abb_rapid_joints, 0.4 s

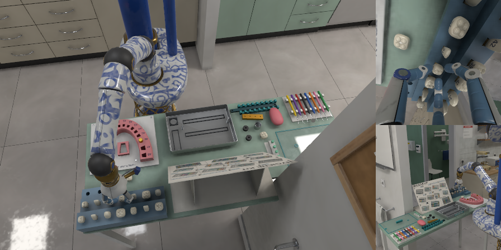R joints 16 48 -4 67 5 58 -11, 651 -177 74, 14 -1 -99, 98 -16 14, 29, tips 0 -22 146, 20 11 147, -19 11 146. Torso joints 541. Base. Camera 934 15 1030, -48 11 -87, 21 98 0
MoveAbsJ [15.5,47.5,-3.6,66.6,5.5,58.3,-11.1], vmax, fine, tool0;
g_MoveTo 29.4;
Set_thumb [0.0,-22.4,146.4];
Set_index [20.1,11.3,146.7];
Set_middle [-19.5,11.5,146.3];
Set_torso [540.9];
Set_base [0.0,0.0,0.0];

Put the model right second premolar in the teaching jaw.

MoveAbsJ [15.5,48.3,-3.5,67.2,5.5,57.0,-11.2], vmax, fine, tool0;
g_MoveTo 29.7;
Set_thumb [0.0,-22.5,146.3];
Set_index [19.4,10.6,146.7];
Set_middle [-19.4,11.4,146.3];
Set_base [0.1,0.0,0.0];
